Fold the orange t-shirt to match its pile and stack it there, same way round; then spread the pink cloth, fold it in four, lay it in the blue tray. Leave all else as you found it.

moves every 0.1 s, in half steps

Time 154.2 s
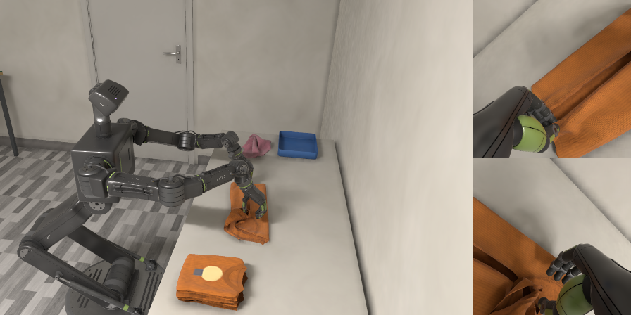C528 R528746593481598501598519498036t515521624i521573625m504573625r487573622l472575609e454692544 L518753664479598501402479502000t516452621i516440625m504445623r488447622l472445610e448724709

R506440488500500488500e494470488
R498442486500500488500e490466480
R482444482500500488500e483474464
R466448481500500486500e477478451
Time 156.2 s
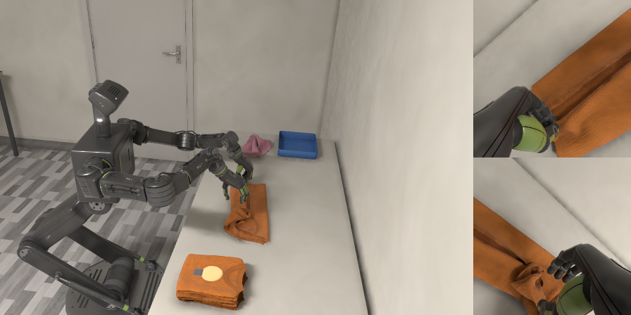C528 R510733598500600500600500498041t515519624i521575625m504575625r487576622l472577609e446683530 L518753664479598501402479502000t516452621i516440625m504445623r488447622l472445610e448725709

R497542532
R497546526e512516520
R496548520
R496548514
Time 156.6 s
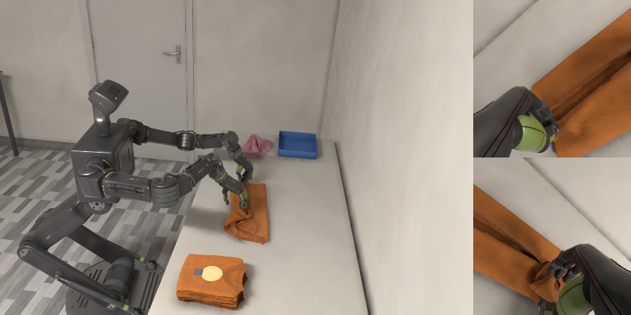C528 R509744603500600500600500498041t515519624i521575625m504575625r487576622l472577609e449687535 L518753664479598501402479502000t516452621i516440625m504445623r488447622l472445610e448724709

R498548508
R498540504
R498522502
R498506500
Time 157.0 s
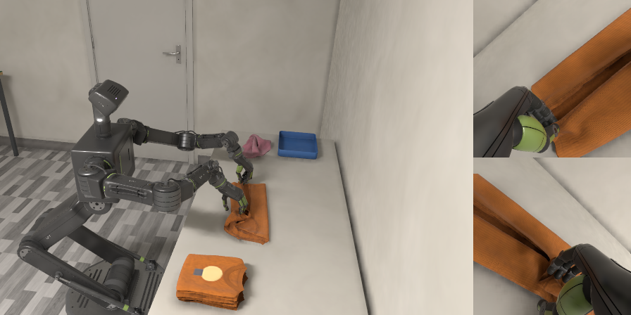C528 R509751604500600500600500498041t515519624i521575625m504575625r487576622l472577609e451692536 L518753664479598501402479502000t516452621i516440625m504445623r488447622l472445610e448724709

hold
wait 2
Rt500503500i500499500m500499500r500494500l500495500
Rt501509499i500495499m500497499
Rt500504500i500498500m500498500
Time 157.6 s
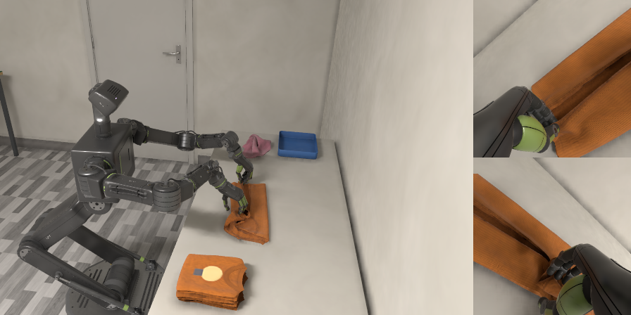C528 R509751604500600500600500498034t515524624i521572625m504574625r487571622l472573609e450692536 L518753664479598501402479502000t516452621i516440625m504445623r488447622l472445610e448724709

Rt501509498i500495499m500497499r500497500l500497500
Rt500499500i500501500m500500501
Rt500506499i500497500m500498500
Rt499497501i500501501m500501500r500499500
Rt500505500i500497500m500498500r500499500l501499500
Rt500498501i499500500m500499500r500498500l501498500
Rt501507498i500496499m500496499r500498500l500498500
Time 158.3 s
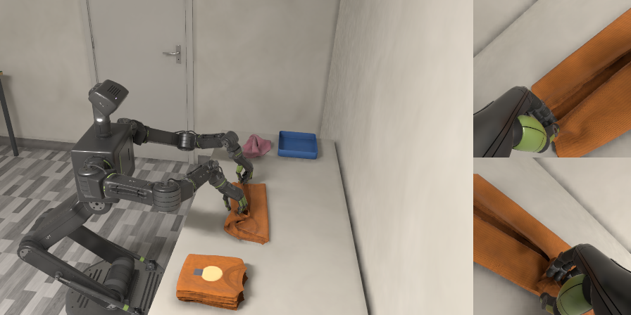C528 R509751604500600500600500498027t515529624i521570625m504572625r487568622l472570609e450692536 L518753664479598501402479502000t516452621i516440625m504445623r488447622l472445610e448724709

Rt500498500i500501500m501500500r500498500l500498500
Rt500504499i500498500m500499500
Rt499496502m500497501r500501500l500501500
Rt500502500m500499500r500499500l500499500
Rt500496501m500498500r500501500l500501500
Rr500501500l500501500
